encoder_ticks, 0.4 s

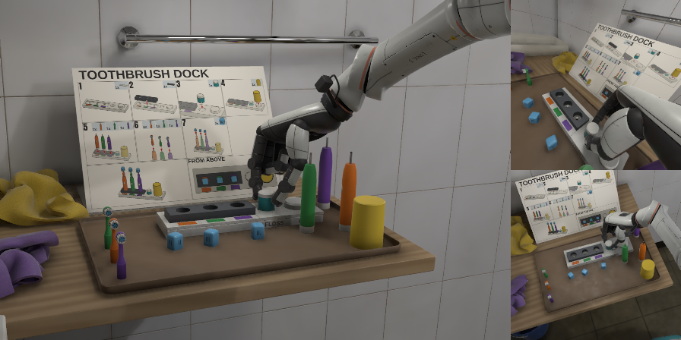R joints 16 11 103 32 55 -63, 653 -5 858, -4 34 -94, 98 20 3, 13, tips 22 42 176, 22 89 178, 9 64 89, -14 60 80, -31 59 73. Torso joints 288. Camera -197 671 1190, 77 -58 -26, -60 -80 3
2232,2169,3214,2408,2674,1336,13,22,42,176,22,89,178,9,64,89,-14,60,80,-31,59,73,288

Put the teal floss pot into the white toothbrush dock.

2232,2174,3222,2419,2665,1325,0,23,58,172,24,73,173,9,64,90,-15,60,79,-30,59,73,288
